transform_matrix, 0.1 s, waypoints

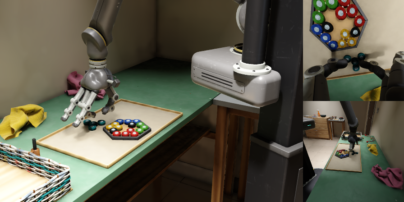R 503 279 53, 0 3 -100, -18 98 3, 31, tips 0 -28 158, 30 121 161, 0 26 160, -30 125 157. Camera -651 875 589, 76 -54 -35, -58 -81 0
matrix: -0.984 -0.180 -0.004 0.503 -0.180 0.983 0.027 0.279 -0.001 0.027 -1.000 0.053; gripper: 0.031; thumb: 0.000 -0.028 0.158; index: 0.030 0.121 0.161; middle: 0.000 0.026 0.160; ring: -0.030 0.125 0.157

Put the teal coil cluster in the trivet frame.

matrix: -0.937 -0.349 -0.011 0.535 -0.349 0.937 0.024 0.296 0.002 0.027 -1.000 0.047; gripper: 0.025; thumb: 0.000 -0.027 0.158; index: 0.030 0.124 0.157; middle: 0.000 0.023 0.160
